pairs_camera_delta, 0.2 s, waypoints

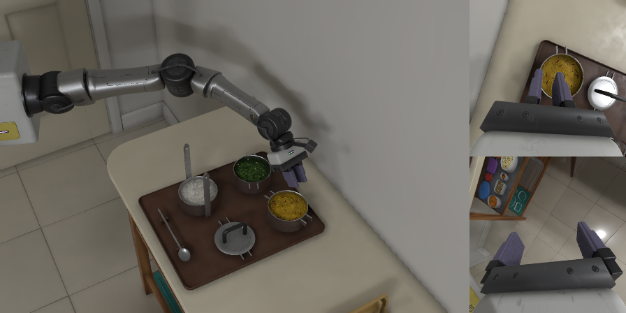R -694 208 1448, 55 63 55, -32 76 -56, 94. L 174 67 1692, 38 90 20, -78 43 -46, 20. Base. Camera 1372, 0 -70 -71

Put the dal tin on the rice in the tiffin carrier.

R: position x=+0 y=+0 z=+0 | L: position x=+13 y=+10 z=+4 rotation rx=+0.4 ry=+0.3 rz=-1.7 | base forward=+0 left=+0 turn_left=+0.0
